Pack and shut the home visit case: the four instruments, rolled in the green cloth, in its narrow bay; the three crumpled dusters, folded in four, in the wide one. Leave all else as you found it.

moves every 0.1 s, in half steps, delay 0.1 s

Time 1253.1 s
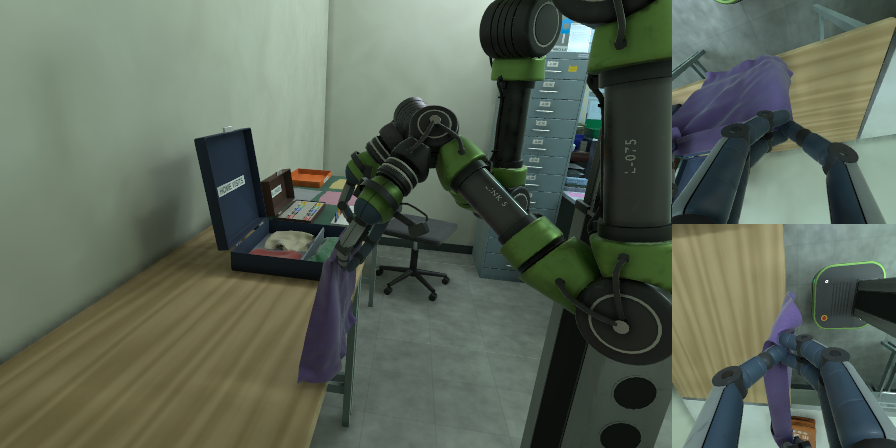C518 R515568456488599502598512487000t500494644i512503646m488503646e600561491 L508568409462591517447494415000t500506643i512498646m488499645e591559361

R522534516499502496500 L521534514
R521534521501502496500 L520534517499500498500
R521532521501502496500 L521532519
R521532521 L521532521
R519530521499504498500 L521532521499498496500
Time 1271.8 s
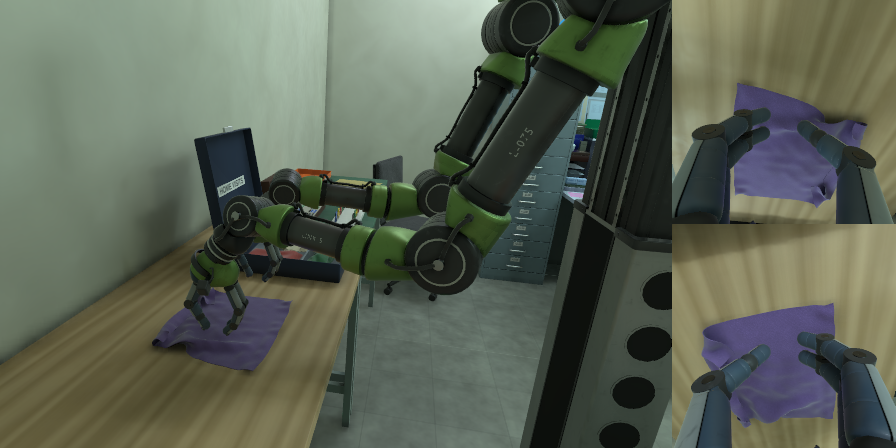C518 R458613489500600501597501476030t500476645i512523646m488523646e562556486 L449613430500600500400500508030t500524645i512477647m488477646e545555392

R558534496 L555534489
R543536497 L541534491
R531534499 L529534493499500498500
R521528500 L520528496
R515520500 L513520496
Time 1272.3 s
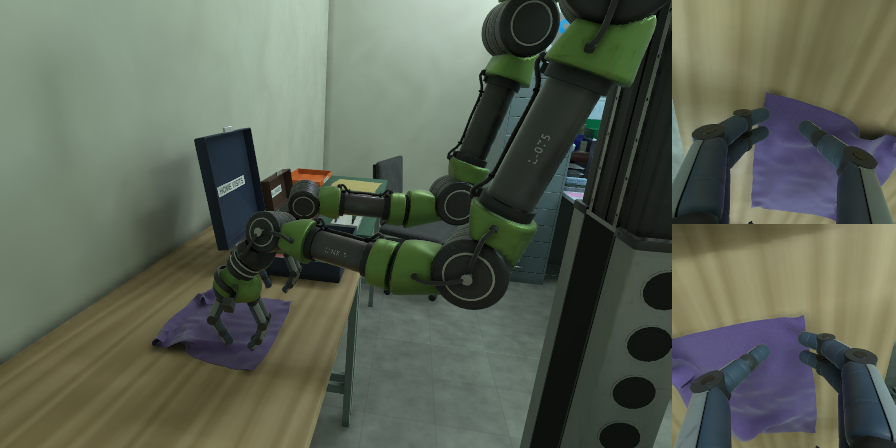C518 R469620489502600500597498476031t500475645i512524646m488524646e572559486 L459620428503600500400503507031t500525646i512476647m488476647e553558388

L508510498
hold
R502500499 L502500499
hold
hold
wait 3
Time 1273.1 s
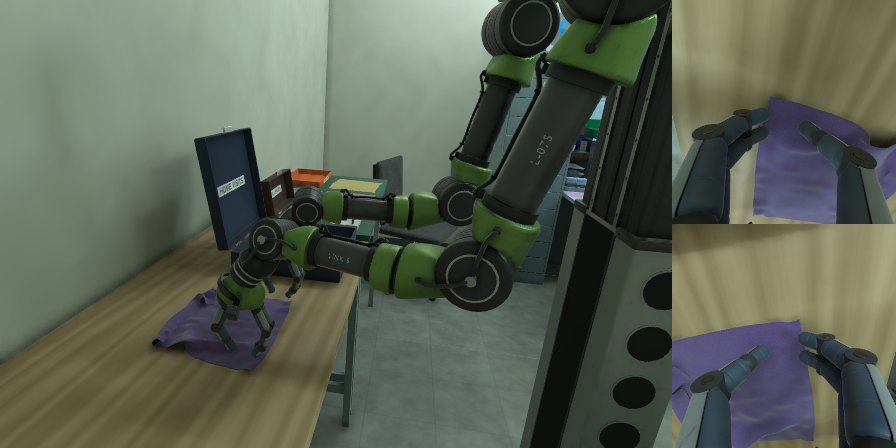C518 R471622489502600500597498476031t500475645i512524646m488524646e573559486 L461622427503600500400503507031t500525646i512476647m488476647e554558388

R499500498
hold
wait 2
R502502499 L502502499
R500506500 L502506499
R501512502 L500512500
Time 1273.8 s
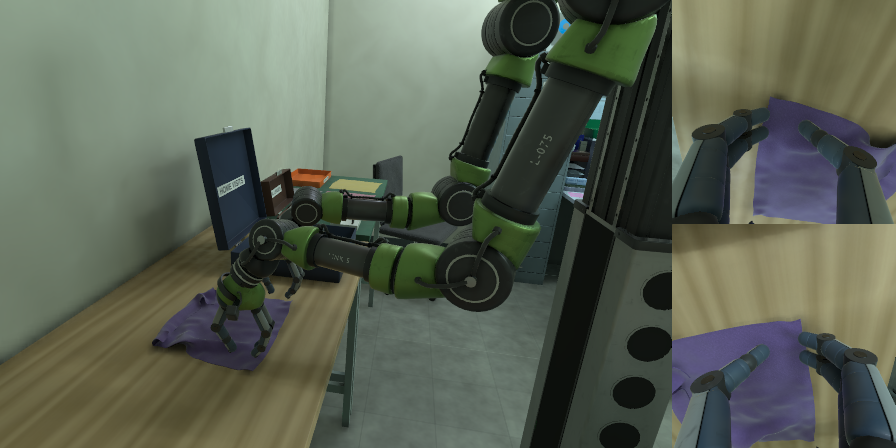C518 R470623489502600500597498476031t500475645i512524646m488524646e573559486 L461623427503600500400503507031t500525646i512476647m488476647e554558388

R499518503 L498518501
R497522503 L496522501
R497524503 L496524501
R497520503 L498520501
R501514502 L498514501
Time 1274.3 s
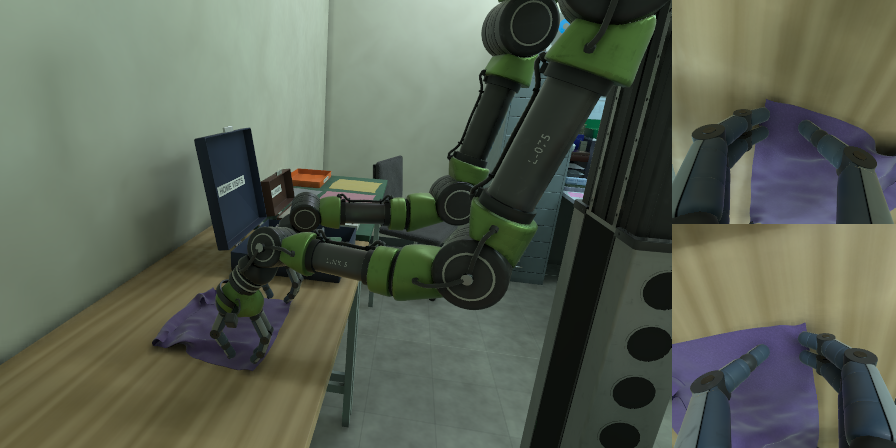C518 R469627489502600500597498476032t500475645i512524646m488524646e571559486 L460627428504600500400504507031t500525646i512476647m488476647e553558388

R501506502
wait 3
R502500499 L502500499
R502502499 L502502499
R502506499 L502506499
R502506499 L502508499
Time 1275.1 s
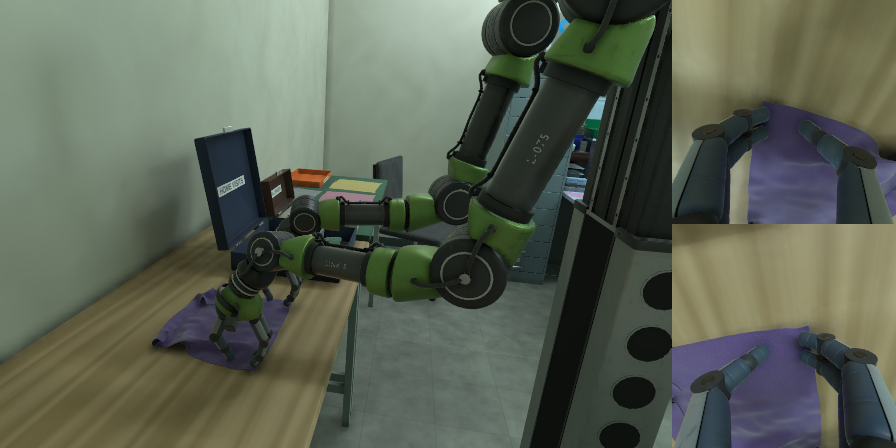C518 R469628490502600500597498476032t500475645i512524646m488524646e571559486 L460628428503600500400503507031t500525646i512476647m488476647e552558389

R502506499 L502508499
R502506499 L502508499
R502506499 L502506499
R502506499 L504508499
R502508499 L504508499t500501500
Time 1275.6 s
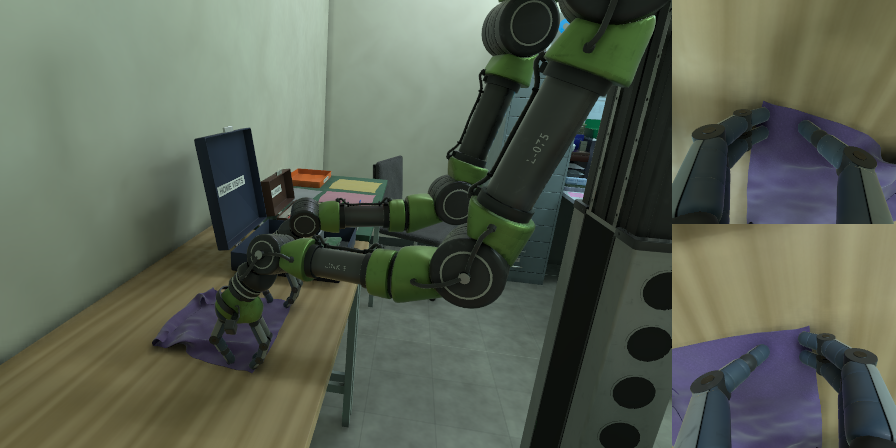C518 R469630490502600500597498476032t500475645i512524646m488524646e571559486 L460630428503600500400503507031t500524645i512476647m488476647e552558389

L504506499
R502506499 Lt500502501
Rt500499501
R502504499i500500501
hold
Rt500498501m500499501
Lt500503501
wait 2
Rt500504500i500495500m500495500 Lt500498501i500505500m500504500
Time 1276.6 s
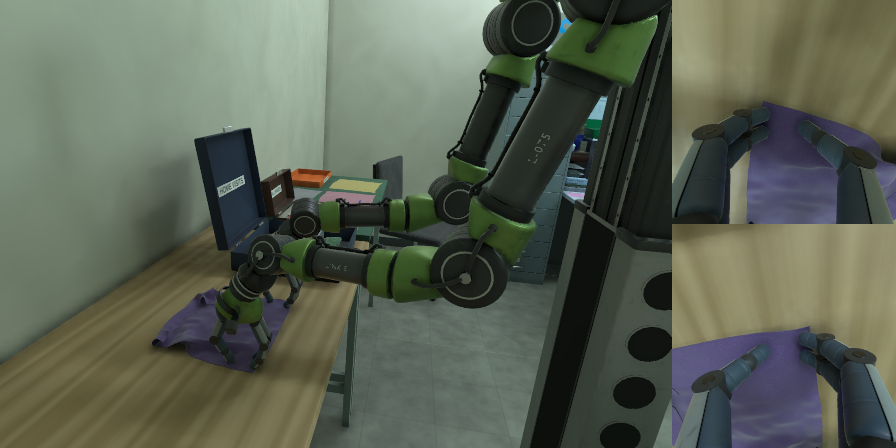C518 R469630490502600500597498476031t500476646i512524647m488524647e570559486 L460630428502600500400502507031t500524645i512476647m488476647e552558389

Rt500505500i500494500m500494500 Lt500496501m500505500
Lt500496500i500506500m500505500
R504504499t500505500i500494500m500494500 Lt500495500i500506500m500505500
Rt500505500i500494500m500495500 Lt500494500i500506500m500505500
Rt500505500m500494500 Li500506500m500505500
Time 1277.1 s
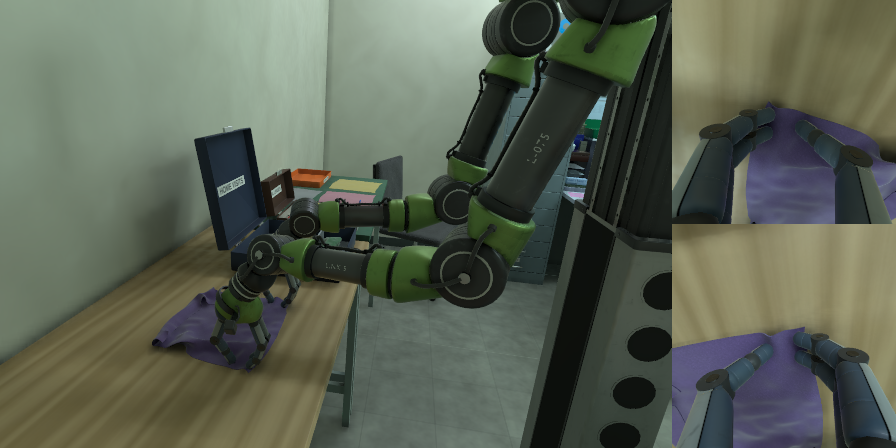C518 R469630489502600500597498476020t500480646i512517647m488517647e570559486 L459630428502600500400502507019t500519645i512484647m488482647e552558389

Rt500506500i500494500m500494500 Lt500495500i500506500m500505500
Rt500506500i500494500m500494500 Lt500495500i500506500m500505500
Rt500506500i500494500m500494500 Lt500495500i500506499m500505500
Rt500506500i500494500m500494500 Lt500495500i500506499m500505500
Rt500506500i500494500m500494500 Lt500496500i500506500m500505500
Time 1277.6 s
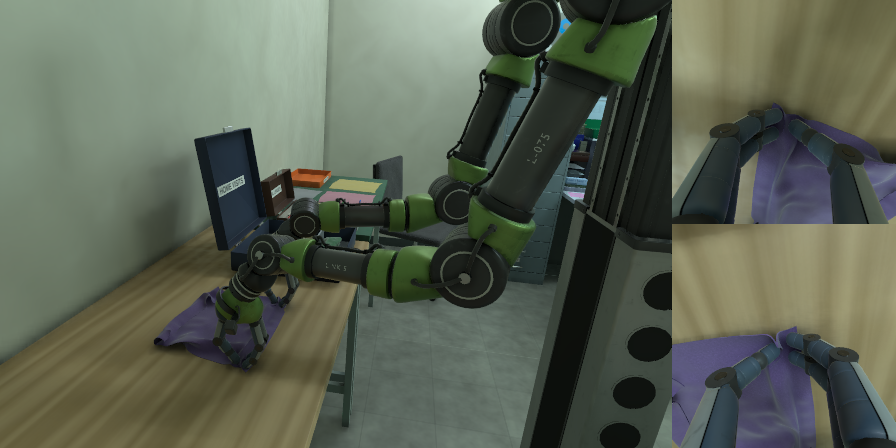C518 R469630489502600500597498476006t500488646i512510647m488511647e570559486 L460630428503600500400503507006t500513645i512490647m488489647e552558389

Rt500506500i500494500m500494500 Lt500496500i500505500m500505500
Rt500506500i500494500m500494500 Lt500496500i500505500m500505500
Rt500507499i500493499m500493499 Lt500496501i500506500m500506500
Rt500509496i500494497m500493497 Lt500501500m500506499
R504506501t500521489i500484492m500483492 Li500506499m500507499
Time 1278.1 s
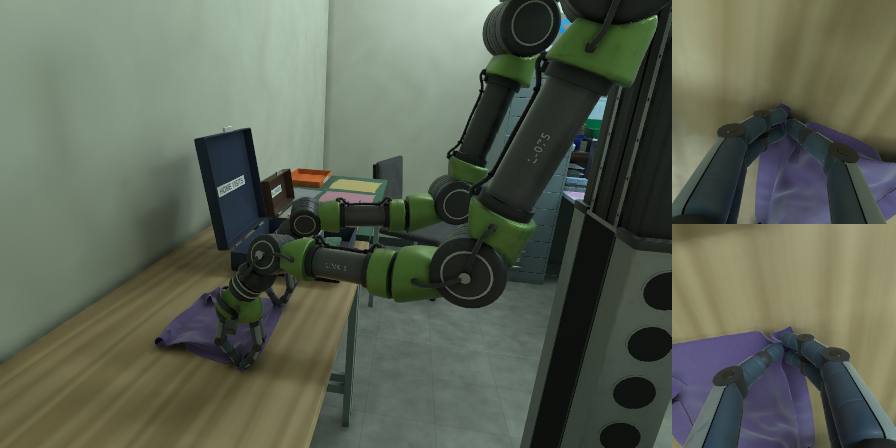C518 R469629489502600500597498476000t500491647i512505648m488507648e570559486 L460630428503600500400503507000t500510646i512494648m488494648e552558389

R503504501t500531480i500476486m500475486 Lt500487494i500512494m500511495
Rt500533478i500474485m500474485 Lt500475487i500519489m500518490
R503504501 L502506499t500467480i500525484m500524485
R504504501t500529481m500479488 Li500521487
Lt500472482
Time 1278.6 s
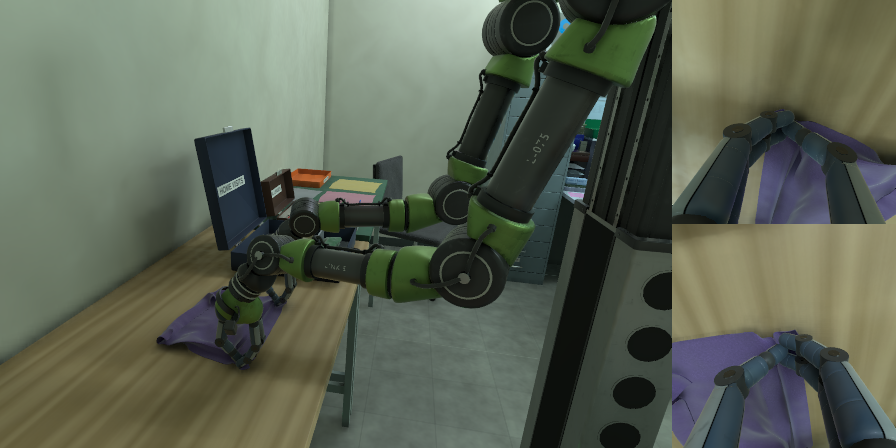C518 R469630489502600500597498476000t500496645i512503647m488501645e570559486 L460630428503600500400503507000t500506644i512503644m488497646e552558389

R504506501 Li500518489
hold
L504506499
R504504501
hold
hold
Lm500523487
R504506501
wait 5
R504502501 L504502499
R502498499 L502498499
R502492499 L502492499
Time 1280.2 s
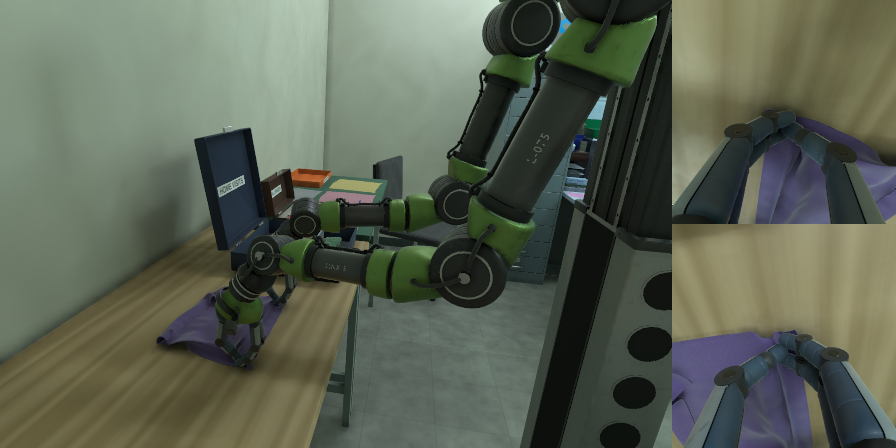C518 R469630489502600500597498476000t500496645i512503647m488501645e571559486 L460630428503600500400503507000t500506644i512503644m488497646e552558389

R502484499 L500484500
R502474499 L500474500
R502468499 L498466501499500503500t500474483
R499466498 L498464501
R499464498 L498464501
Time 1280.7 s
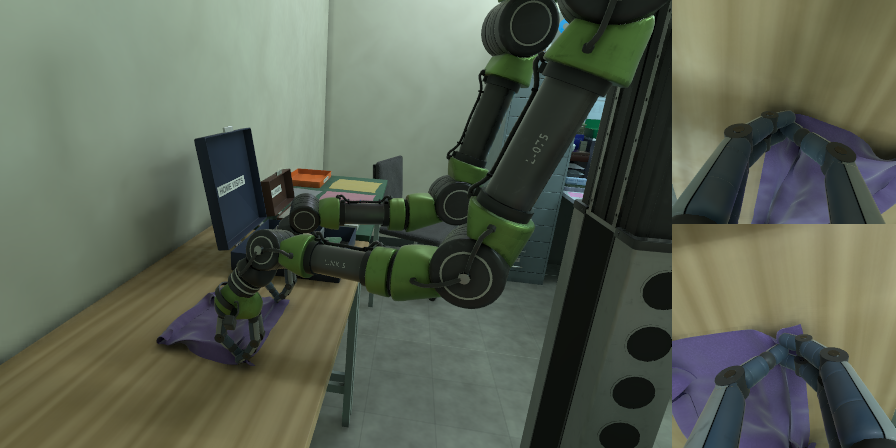C518 R469627489502600500597498476000t500498644i512503647m488499645e571559486 L459627428503600500400503507000t500505643i512503644m488497646e552558389

R499468498t500522485i500478487 L498468501
R499470498499502498500m500484490 L498470501
R499478498 L498478501
R499484498 L498482501
hold
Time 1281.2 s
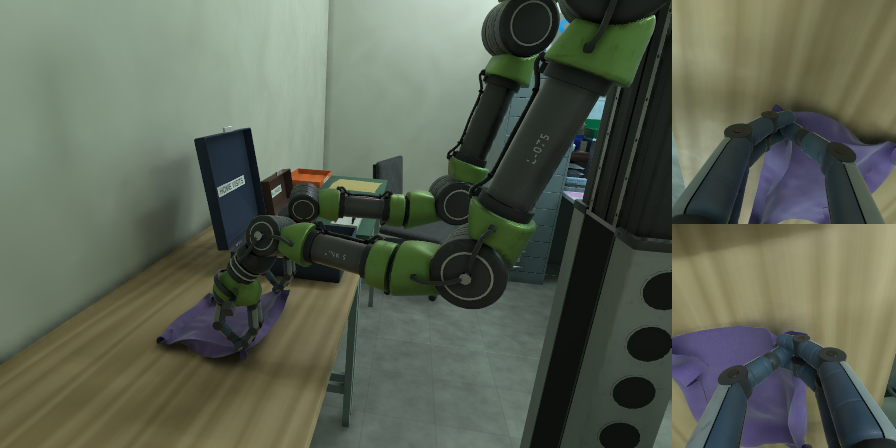C518 R469620489503600499597497475000t500501642i512500646m488497644e571559486 L459620428502600499400502507000t500504643i512503644m488497646e552558389

hold
hold
hold
hold
hold
hold
R502498499
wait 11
R502498499 L502498499
R502492499 L504492499
R504484499501500502500 L503484497501500502500
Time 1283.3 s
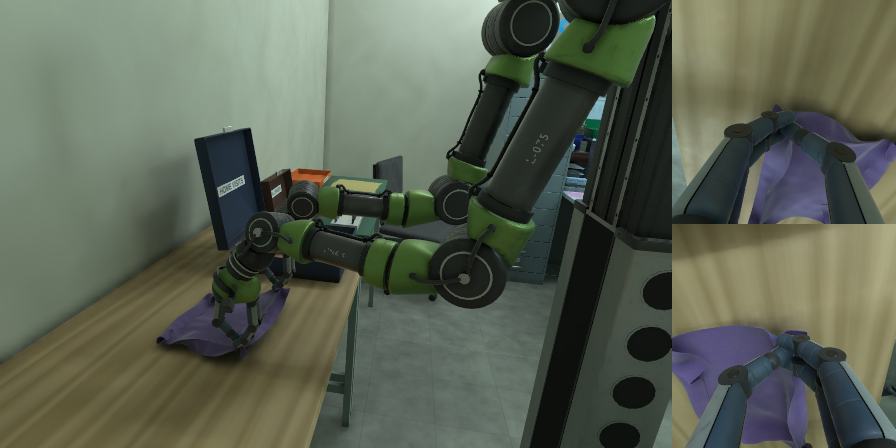C518 R469619489503600499597497475000t500501642i512500646m488497644e571559486 L458619428502600499400502507000t500504643i512503644m488497646e552558389

R505468496 L505468494
R506452494501500504500 L506454492499500504500
R507436489 L510438491
R508426487501500504500 L509428489499500504500
R508422487501500504500 L509420489501500504500
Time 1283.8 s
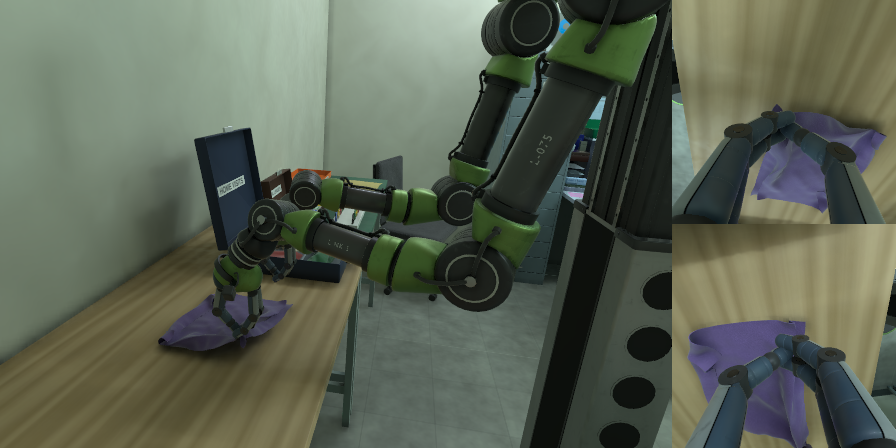C518 R469611488501600500597499475000t500502642i512499645m488497644e572559486 L459612427500600499400500507000t500504643i512503644m488497646e554558388

R508420487501500504500 L509418489501500504500
R509418489501500504500t500494503i500504501m500507503 L509418489501500504500
R508418487501500504500 L511420488499500504500
R511418488501500504500t500496502i500503500m500505502 L511420488499500504500
R513420488501500504500t500502499i500496498m500499499 L515422487499500504500
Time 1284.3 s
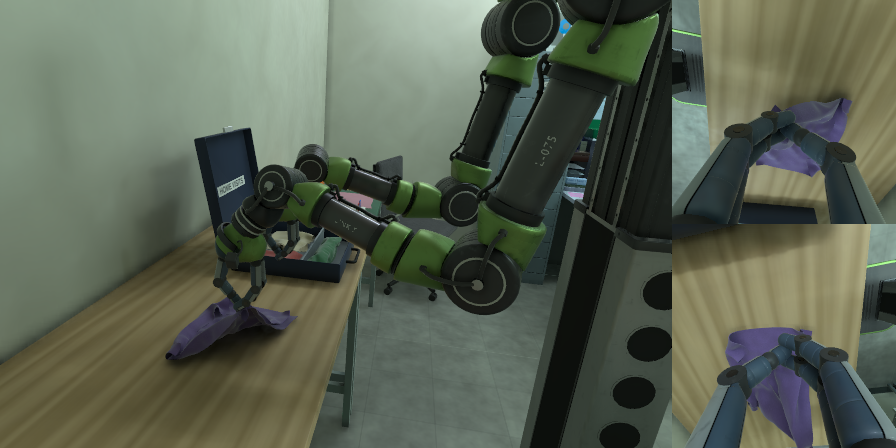C518 R471595486498600501597502475000t500500643i512503646m488500645e573559485 L460595425497600500400497507000t500504643i512503644m488497646e556559387

R521426487502500506500t500501499i500496498m500499499 L521426487499500504500
R529432487t500499500i500497499m500501500 L529430487499500504500
R541438485502500506500t500496501i500500499m500503501 L542438487499500504500
R550444486t500495502i500502501m500505502 L550442486501500504500
R556448486501500504500t500495501i500502500 L556448486501500504500
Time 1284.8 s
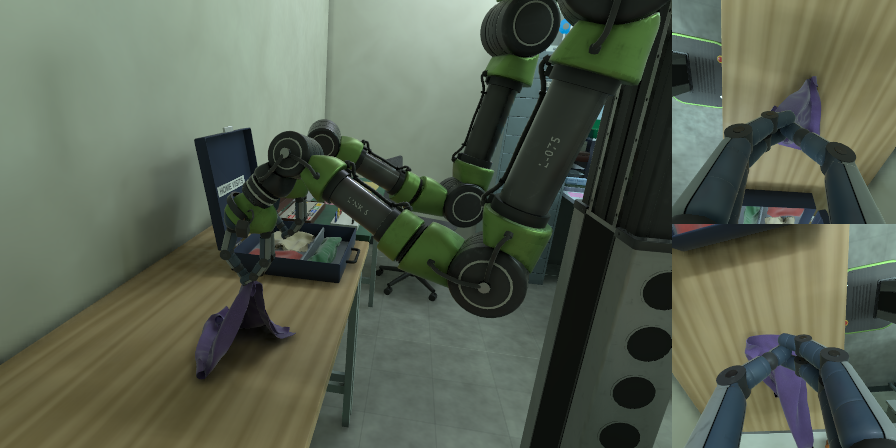C518 R475581483494600502597506475000t500499643i512503646m488500645e575560485 L465581422493600500400494507000t500504643i512503644m488497646e558559386

R556450486501500504500t500496501i500501500 L559450488501500504500
R558450486502500506500 L559450488500500506500
R558450486t500496501 L559450488
R558450486502500506500t500495501 L558450486499500504500
R558450486i500502500m500505502 L559450488499500504500
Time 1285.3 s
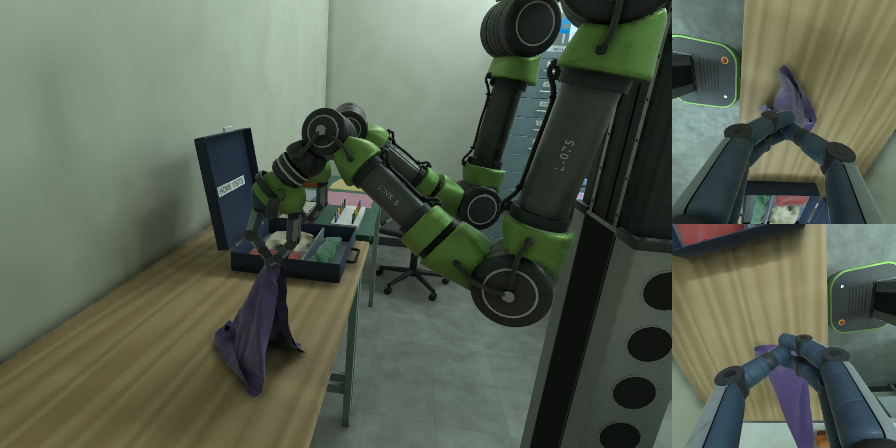C518 R487571480491600503596510475000t500499642i512503646m488500645e582561485 L477571420490599500401490507000t500504643i512503644m488497646e565561383

R558450486501500504500m500506502 L559450488500500506500
R557450488501500504500t500495501i500502501 L558452486
R553454487501498504500m500507502 L553454487501500504500
R549460489501500504500t500494502i500503502m500507503 L549460489501500504500
R537470490t500494502i500503501 L537468492
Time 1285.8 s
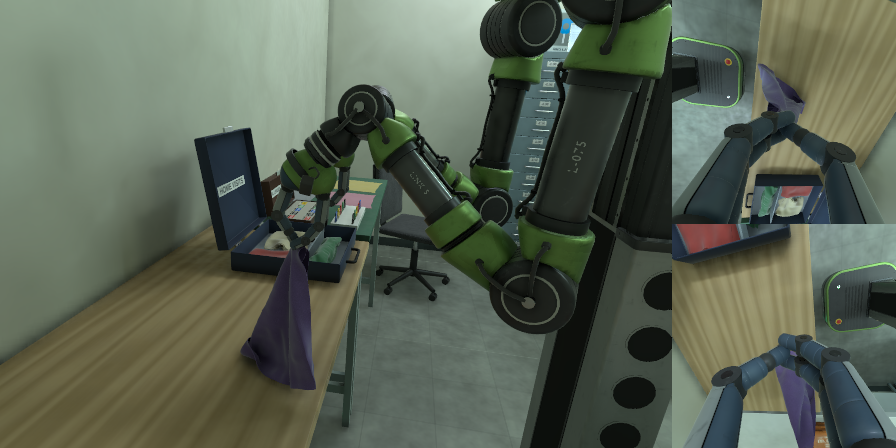C518 R498561478487599504596513476000t500498641i512503646m488500644e588561485 L488562417486599501401486507000t500504643i512503644m488497646e571561380

R527478493501500502500m500508503 L527478493
R516488497
hold
hold
L503498501
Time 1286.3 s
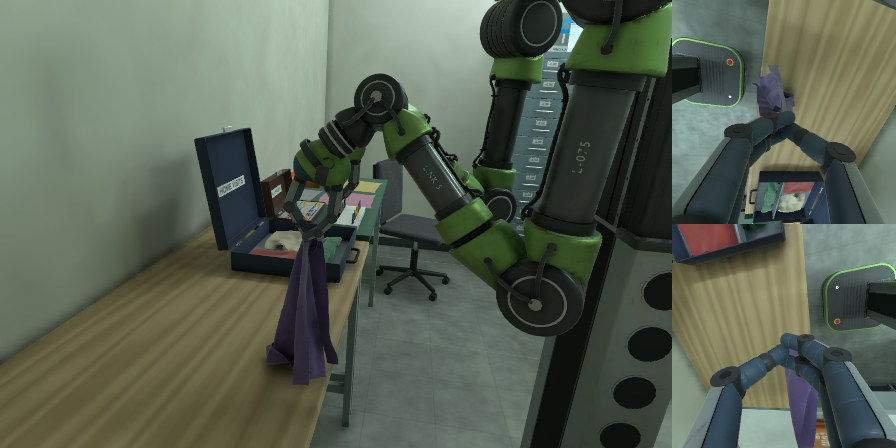C518 R502558477486599504596515476000t500497641i512505646m488500644e590561486 L492558416485599501401485507000t500504643i512503644m488497646e573561379

hold
hold
Ri500499500
hold
hold
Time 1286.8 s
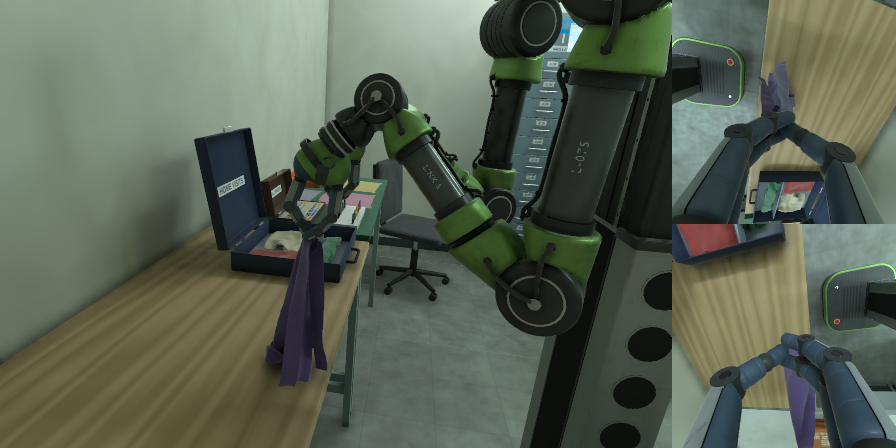C518 R502558477486599504596514476000t500496641i512505646m488502644e590561486 L492558416485599501401485507000t500504643i512503644m488497646e573561379

hold
Rt500508496i500493496m500494497
Rt500520489i500484491m500484492
Rt500494501i500499500m500500499
Rt500491502i500500501m500503501
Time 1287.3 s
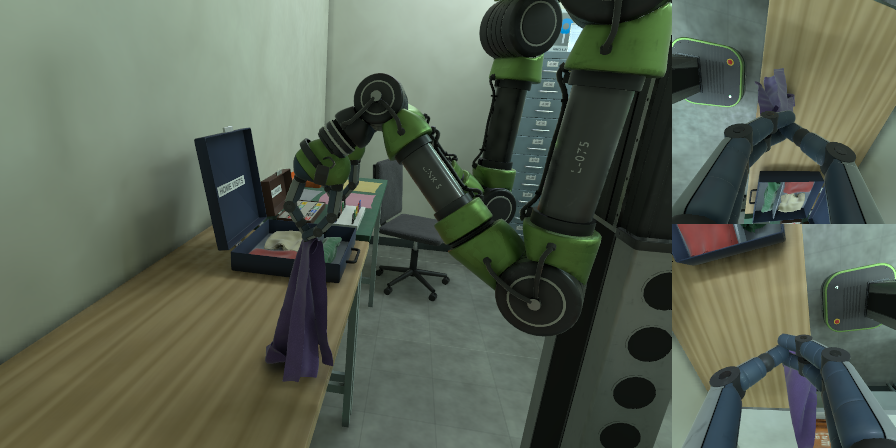C518 R502558477486599504596514476000t500498640i512502645m488503644e590561486 L492558416485599501401485507000t500504643i512503644m488497646e573561379

Rt500488503i500502501m500505502
Rt500493502
Rt500509496i500492496m500492497
Rt500522489i500483491m500482491
Rt500526485i500480488m500479488
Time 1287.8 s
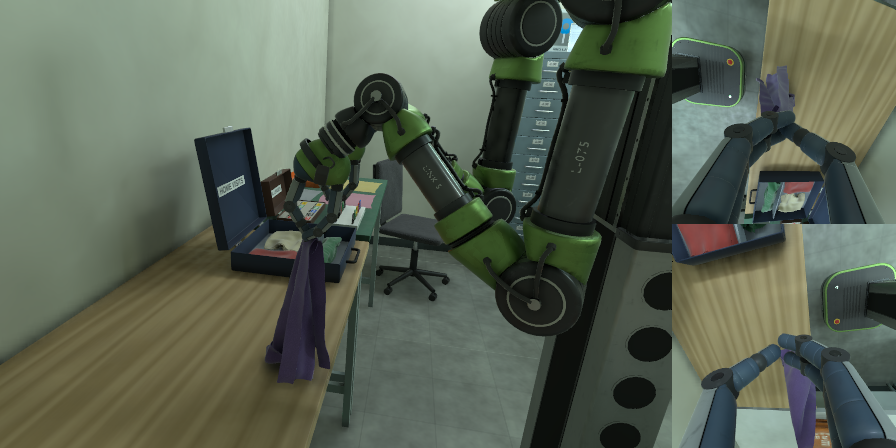C518 R502558477486599504596514476000t500491642i512500644m488504645e590561486 L492558416485599501401485507000t500504643i512503644m488497646e573561379

Rt500519488i500484490m500485491
Rt500510494i500490494m500491495
Rt500503499i500495498m500497499
Rt500497502i500500501m500501501
Rt500492504i500505503m500506503
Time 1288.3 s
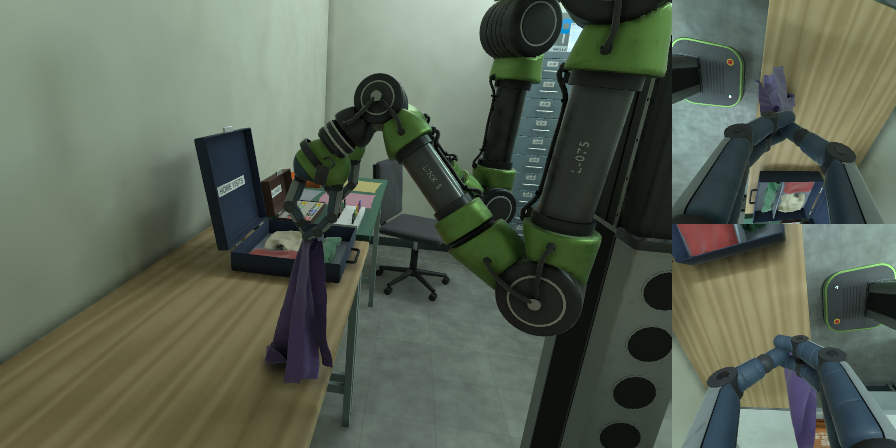C518 R502558477486599504596514476000t500496639i512498644m488500643e590561486 L492558416485599501401485507000t500504643i512503644m488497646e573561379

Rt500491504i500506503m500507503
Rt500492503i500505502
Rm500503501
Rt500509496i500493496m500492496
Rt500521489i500484490m500483491
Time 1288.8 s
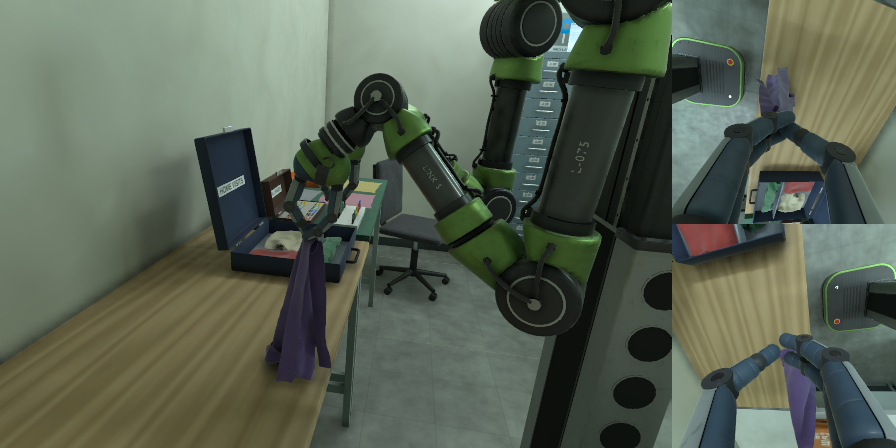C518 R502558477486599504596514476001t500487643i512504647m488507646e590561486 L492558416485599501401485507000t500504643i512503644m488497646e573561379

Rt500526485i500479487m500479488
Rt500520488i500483490m500484491
Rt500512494i500489494m500490495
Rt500505498i500494497m500495498
Rt500499501i500499500m500500501
